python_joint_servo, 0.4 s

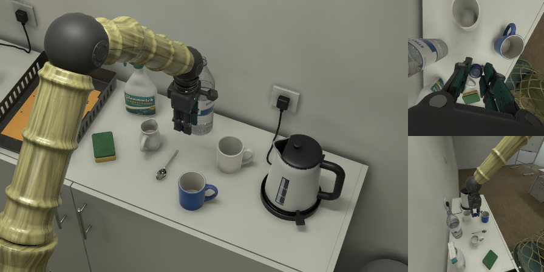R joints 142 -4 -3 100 7 -43 -100, 768 -215 212, 0 0 -100, -100 -9 0, 27. Torso joints 635. Camera -217 -790 1553, 56 29 -77, 49 -87 3
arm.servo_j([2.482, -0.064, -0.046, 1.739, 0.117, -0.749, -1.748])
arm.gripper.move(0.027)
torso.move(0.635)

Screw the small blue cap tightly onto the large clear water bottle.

arm.servo_j([2.524, -0.015, 0.020, 1.607, -0.001, -0.922, -1.930])
arm.gripper.move(0.000)
